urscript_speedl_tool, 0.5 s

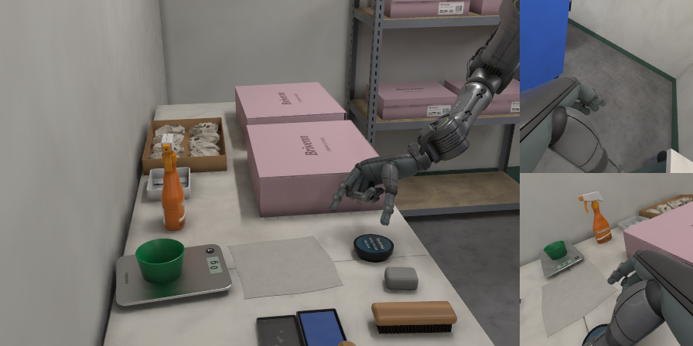R 204 561 1060, -43 68 -59, -81 -1 58, 70, tips 18 -4 148, 18 116 150, 7 52 88, -12 48 79, -26 47 71. L 773 380 121, -62 63 -47, -71 -19 68, 114, tips 18 13 147, 25 -124 148, 5 -124 149, -15 -125 145, -33 -123 122. Camera 650, -1 41 91, 100 2 0

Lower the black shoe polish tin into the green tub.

speedl(in_tool([-0.047, -0.063, -0.033, 0.03, -0.01, -0.02]), a=5) # right
rq_move(98) # right
set_thumb([0.000, 0.000, 0.000]) # right
set_index([0.000, 0.000, 0.000]) # right
set_middle([0.000, 0.000, 0.000]) # right
set_ring([0.000, 0.000, 0.000]) # right
set_little([0.000, 0.000, 0.000]) # right
speedl(in_tool([0.000, -0.001, -0.001, 0.00, 0.00, 0.00]), a=5) # left
rq_move(0) # left
set_thumb([0.000, 0.000, 0.000]) # left
set_index([0.000, 0.000, 0.000]) # left
set_middle([0.000, 0.000, 0.000]) # left
set_ring([0.000, 0.000, 0.000]) # left
set_little([0.000, 0.000, 0.000]) # left
